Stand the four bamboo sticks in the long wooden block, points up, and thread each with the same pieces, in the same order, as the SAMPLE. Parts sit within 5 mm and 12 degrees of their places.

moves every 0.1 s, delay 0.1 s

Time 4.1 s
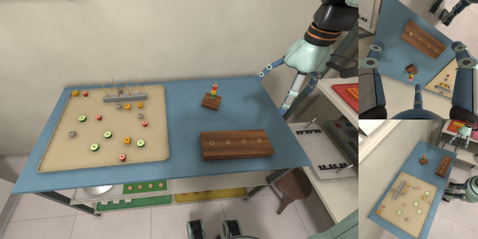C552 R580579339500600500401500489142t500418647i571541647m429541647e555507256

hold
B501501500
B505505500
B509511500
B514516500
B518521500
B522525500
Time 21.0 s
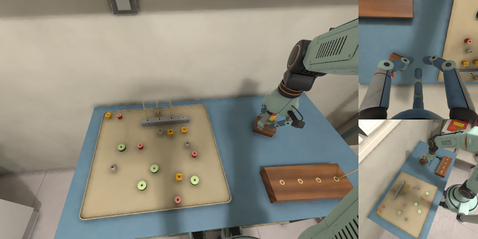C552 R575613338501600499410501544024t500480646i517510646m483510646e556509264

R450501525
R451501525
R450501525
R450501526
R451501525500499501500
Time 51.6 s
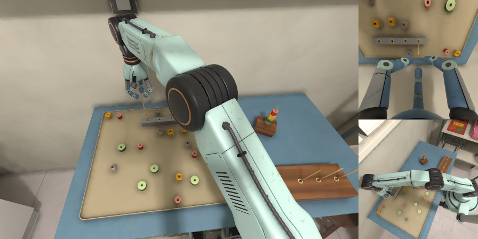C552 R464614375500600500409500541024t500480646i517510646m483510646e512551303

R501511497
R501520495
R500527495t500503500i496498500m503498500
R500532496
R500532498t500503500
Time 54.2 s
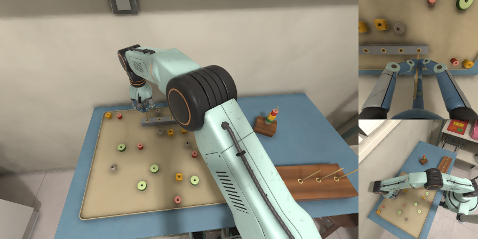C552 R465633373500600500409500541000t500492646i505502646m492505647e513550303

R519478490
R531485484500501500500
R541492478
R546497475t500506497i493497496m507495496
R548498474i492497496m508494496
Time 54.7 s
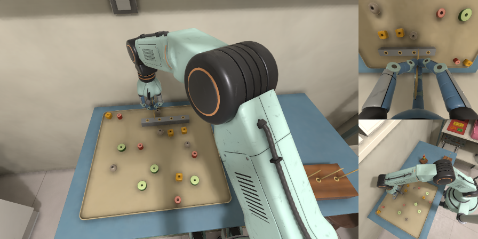C552 R478625366500600500409500542000t500492646i505502646m493505646e522536296

R548499474t500507497i491496495m509494495
R548499473t500507496m509493494
R548499474499501499500i491495494
R547499475
R548499474
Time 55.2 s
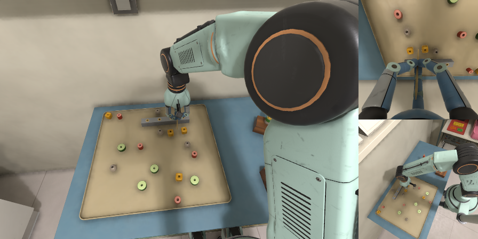C552 R504624352500600500409499542000t500492646i505503646m493504647e537520283

R548499473
R548499474500501500500
R548499475
R547499475
R547499474
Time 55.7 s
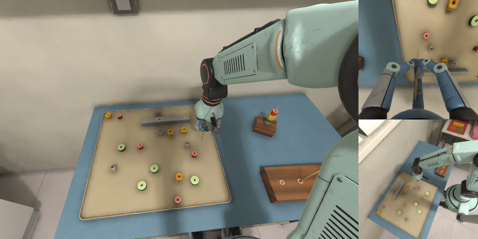C552 R532624336499600501410499543000t500492646i505502646m493504646e550510266

R548499474499501499500
R548499474
R548499475
R549499474
R548500475
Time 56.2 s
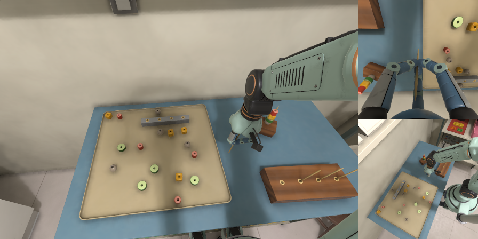C552 R556624323499600500410499544000t500492646i505502646m493504646e553507255

R548500475499501498500t500508496i492496495
R548499475
R548499475500501499500
R546500476
R542500478
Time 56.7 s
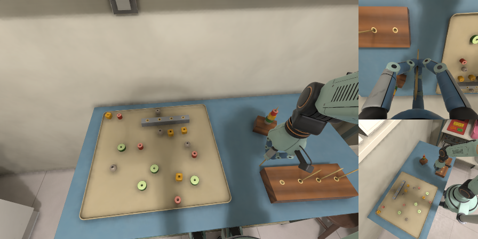C552 R582623309499600501411499545000t500492646i505502646m493504646e553506248

R535502482
R529503486
R517506492
R507509497
R502506500
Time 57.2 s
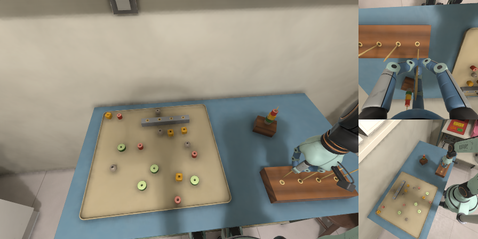C552 R599625299499600501411499545000t500492646i505502646m493504646e555506252

R501502500
hold
hold
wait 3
R500501500
R500502498
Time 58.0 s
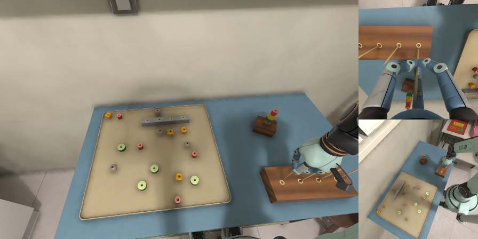C552 R599627299500600500411500545000t500492646i505502646m493504646e555506252

R500503497
R500504497
R500504496
R500504496
R500504498
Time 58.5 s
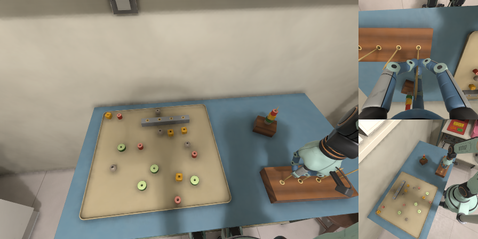C552 R600628298500600500411500545000t500492646i505502646m493504646e555506252

R500505499
R500506499
R500506500
R500505500
R500505500
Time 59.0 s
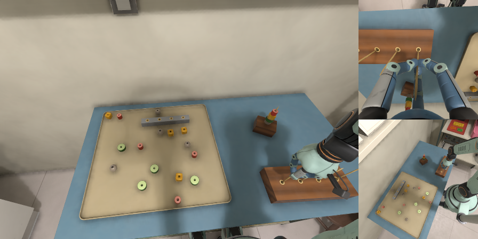C552 R600632297500600500411500545000t500492646i505502646m493504646e557507254

R500506500
R500506500
R500505500
R500505499
R500506499i492497496m509493494
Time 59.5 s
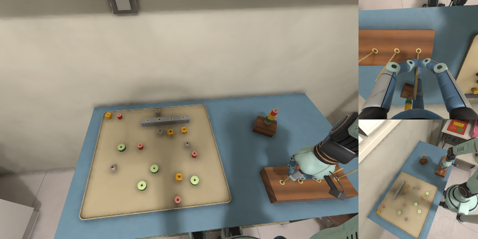C552 R600635297500600500411500545000t500492646i505502646m493504646e558507256

R500506500
R500505500
R500505500
R500505500
R500505500
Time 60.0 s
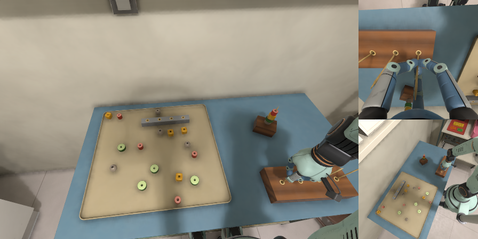C552 R600637297500600500411500545000t500492646i505503646m493504646e560508258

R500505500t500504498i496498498m504496497
R500505500t500499500i499500500m501500500
R500504500t500498500i502501500m498501500
Rt500496500i504502500m497502500
Rt500490500i511507500m491505500
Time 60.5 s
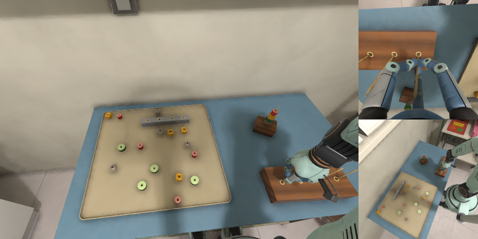C552 R600640297500600500411500545003t500490646i507504647m491505647e561508260

Rt500489500i512507499m491505499
Rt500493500i509505500m493504500
Ri504502500m497502500
hold
hold
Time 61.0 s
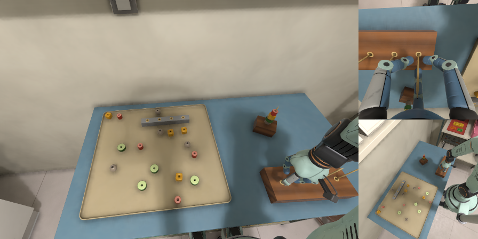C552 R600640297500600500411500545024t500480646i517510646m483510646e561508260

R500494500
R500485500
R500473500
R500465500
R498460501
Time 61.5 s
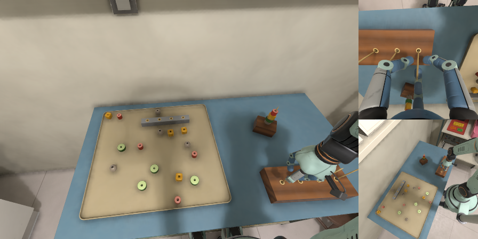C552 R600631297500600501411500545024t500480646i517510646m483510646e557507255

R496459503t500493500i506503500m494503500
R487469507
R478481512i505503500
R467495518
R459506521
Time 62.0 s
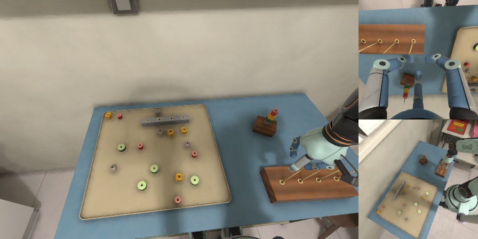C552 R592615301501600500411500546036t500473646i523513646m478513646e548505243

R455513523
R454516524
R453518524
R454519523
R453519524
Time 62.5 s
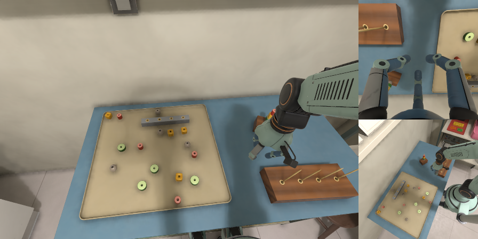C552 R565624315501600500411501545037t500473646i523513646m477513646e553506249

R453519524
R454519523
R454519523
R454519524
R454519524
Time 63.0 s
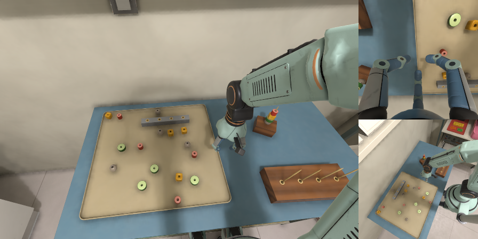C552 R541633328501600500411501545037t500473646i523513646m477513646e550510266

R453519524
R454519523
R458518522
R462516519
R473512514
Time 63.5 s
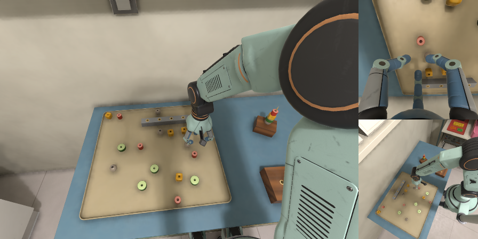C552 R519642339501600500411501546037t500473646i523513646m477513646e542517280

R484508508
R493504504
hold
hold
hold
hold
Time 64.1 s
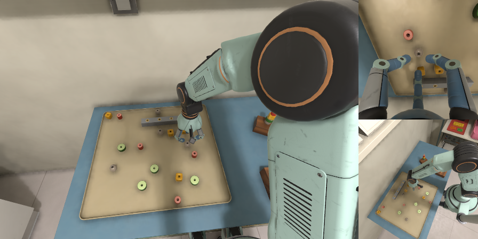C552 R513645342500600500411500545037t500473646i523513646m477513646e538521285

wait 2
R499507500
R499515499
R499523499
R500528499
R500526500
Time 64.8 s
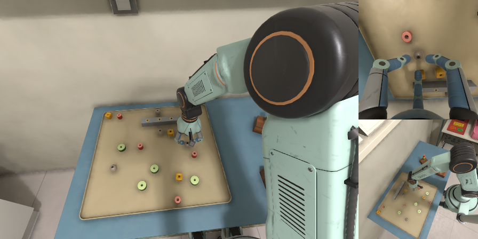C552 R512652342500600500411500546037t500473646i523513646m477513646e536525290

R500518500t500504500i496498500m504498500
R500510500
R500506500t500504500i496498500m504498500
Rt500504500i496498500m504498500
Rt500504500i496498500m504498500
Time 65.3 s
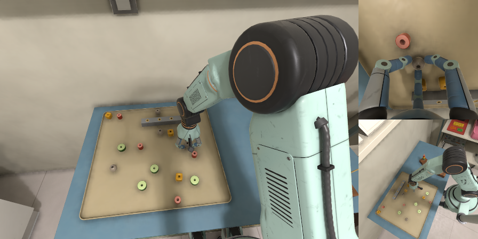C552 R512660342500600500411500545030t500477646i520511646m480511647e535528293

Rt500502500i499499500m501499500
Rt500502499i496498498m504498498
R500499500t500503498i495497497m505497497
R500494500t500505498i493496497m507496497
R501487500i494497498
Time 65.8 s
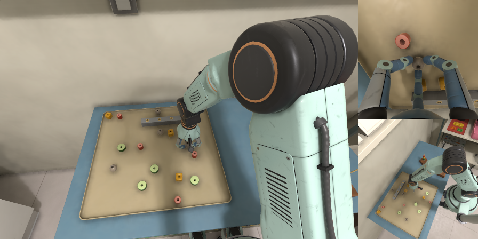C552 R512659342500600500411500546025t500479646i518510646m482510646e535528293

R503480499m506497498
R506476498t500504499
R513475496
R523476494
R536479490
